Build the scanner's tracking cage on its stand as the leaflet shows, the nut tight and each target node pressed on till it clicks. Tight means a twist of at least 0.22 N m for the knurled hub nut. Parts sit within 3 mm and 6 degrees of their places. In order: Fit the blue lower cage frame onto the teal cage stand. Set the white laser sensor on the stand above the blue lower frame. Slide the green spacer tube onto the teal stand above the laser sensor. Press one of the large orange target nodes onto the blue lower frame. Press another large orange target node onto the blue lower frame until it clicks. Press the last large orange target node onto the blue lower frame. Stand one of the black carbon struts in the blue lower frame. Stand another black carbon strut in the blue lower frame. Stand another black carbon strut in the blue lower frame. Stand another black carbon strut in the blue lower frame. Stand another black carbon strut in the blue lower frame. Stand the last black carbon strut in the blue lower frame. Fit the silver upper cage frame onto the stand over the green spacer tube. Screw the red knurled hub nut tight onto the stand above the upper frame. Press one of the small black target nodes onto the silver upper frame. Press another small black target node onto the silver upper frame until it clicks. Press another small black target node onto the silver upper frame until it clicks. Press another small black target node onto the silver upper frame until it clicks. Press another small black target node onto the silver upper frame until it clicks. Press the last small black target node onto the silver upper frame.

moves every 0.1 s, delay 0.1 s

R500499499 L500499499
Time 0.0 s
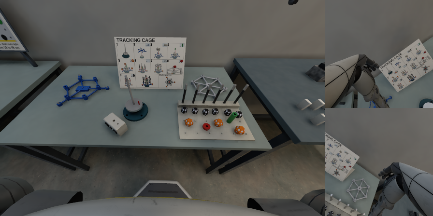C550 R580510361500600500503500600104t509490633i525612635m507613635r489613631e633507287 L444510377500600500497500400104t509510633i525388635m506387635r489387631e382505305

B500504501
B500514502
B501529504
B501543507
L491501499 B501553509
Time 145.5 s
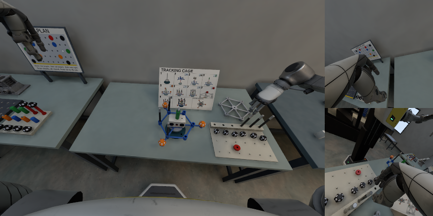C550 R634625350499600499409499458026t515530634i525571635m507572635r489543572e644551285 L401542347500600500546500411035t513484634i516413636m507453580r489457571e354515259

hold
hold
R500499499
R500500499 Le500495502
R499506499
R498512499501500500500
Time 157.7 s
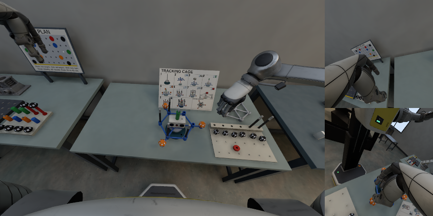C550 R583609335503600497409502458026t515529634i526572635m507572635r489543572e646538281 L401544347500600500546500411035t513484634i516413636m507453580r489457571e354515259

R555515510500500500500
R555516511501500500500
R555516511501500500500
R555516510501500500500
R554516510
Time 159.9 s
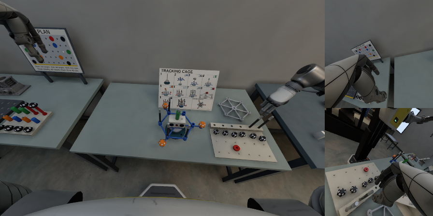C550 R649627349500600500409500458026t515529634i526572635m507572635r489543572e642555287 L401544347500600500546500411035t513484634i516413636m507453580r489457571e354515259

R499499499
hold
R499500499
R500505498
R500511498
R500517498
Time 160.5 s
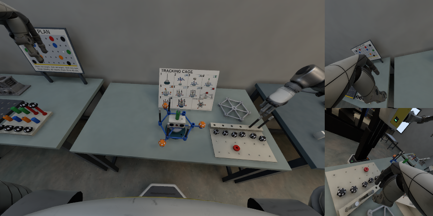C550 R649629349500600500409500458026t515529634i526572635m507572635r489543572e642557288 L401544347500600500546500411035t513484634i516413636m507453580r489457571e354515259

R500519498
R499515498
R499509498
R499504499
R499501499
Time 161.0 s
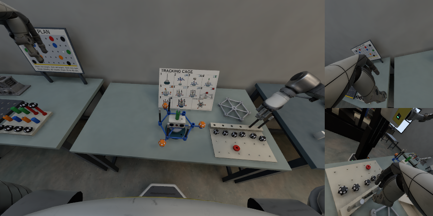C550 R649637348499600500409500458026t515529634i526572635m507572635r489543572e641561289 L401544347500600500546500411035t513484634i516413636m507453580r489457571e354515259

R499500499
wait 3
Rt500503500i501498500m500498500
Ri500496499m500496498
Rt500503500i500496499m500496498
Rt501503500i500496499m500496498
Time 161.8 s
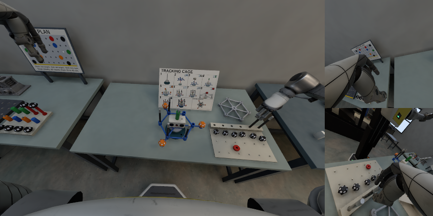C550 R649637348500600500409500458021t515532634i526569635m507569634r489543572e641561289 L401544347500600500546500411035t513484634i516413636m507453580r489457571e354515259

Rt501503500i500497499m500496499
Rt501503500i500497499
Rt501503500i500497499m500497499
Rt501503500m500497499
Rt501504500i499498500m500497499
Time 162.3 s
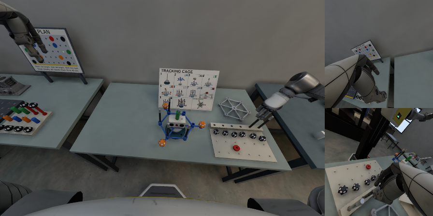C550 R649637348500600500409500458010t516537634i526564633m507563632r489543572e641561289 L401544347500600500546500411035t513484634i516413636m507453580r489457571e354515259

Rt501504500i499498500m500497499
Rt501504500i499498500m499497499
Rt501504499i500497499m499497499
R499497499t501505499i500497499
R499491499t501506499m500497499
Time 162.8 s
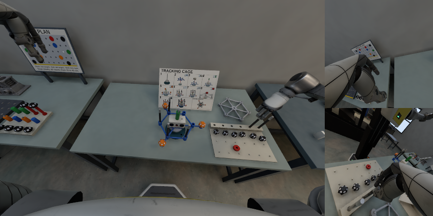C550 R649637348500600500409500458004t517540634i526562633m506559631r489543572e641561289 L401544347500600500546500411035t513484634i516413636m507453580r489457571e354515259

R499484499
R499478498t501507498m500497499
R497475498t502508498e503484500
R488474501m500497499
R476474504
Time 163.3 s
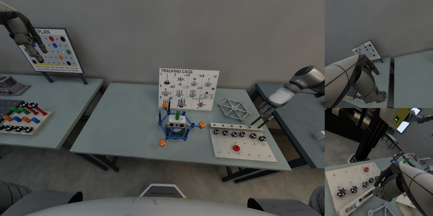C550 R647627349500600500409500458002t517543634i526563634m506557630r489543572e643554287 L401544347500600500546500411035t513484634i516413636m507453580r489457571e353515259

R461478506
R450482508
R444486510
R443489510
R442492510
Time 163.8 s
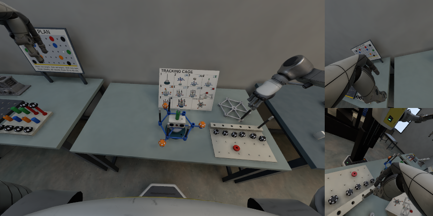C550 R623618354501600500409500458001t517543634i526563634m506557630r489543572e643547287 L401544347500600500546500411035t513484634i516413636m507453580r489457571e354515259

R442493510500500500500
R442494510
R443494510e487499520
R442494510e486499521
R442493510501500501500e484500522
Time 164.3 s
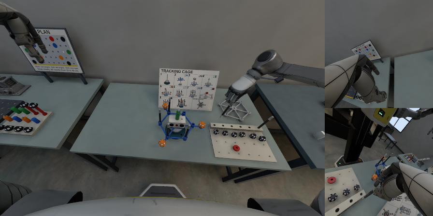C550 R593616360501600500409501458001t517543634i526563634m506557630r489543572e637547295 L401544347500600500546500411035t513484634i516413636m507453580r489457571e354515258

R442494509
R443493510
R444494510
R445494510501500500500
R447495508
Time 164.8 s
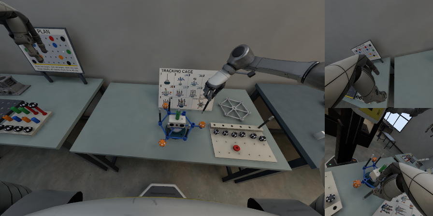C550 R564613365501600500409501458001t517543634i526563634m506557630r489543572e627547308 L401544347500600500546500411035t513484634i516413636m507453580r489457571e354515258

R449496508
R454498508
R459500507
R470503504
R482504502
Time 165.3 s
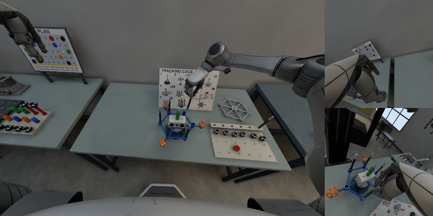C550 R542613369502600500409502458001t517543634i526563634m506557630r489543572e614548318 L401544347500600500546500411035t513484634i516413636m507453580r489457571e354515258

R493503500
R498502499
hold
hold
hold
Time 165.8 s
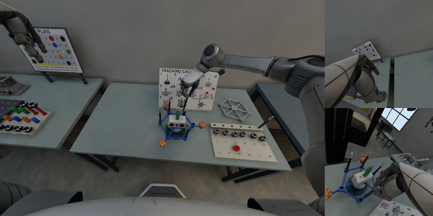C550 R539614370501600501409502458001t517543634i526563634m506557630r489543572e612549319 L401544347500600500546500411035t513484634i516413636m507453580r489457571e354515258

hold
hold
R503499499
hold
hold
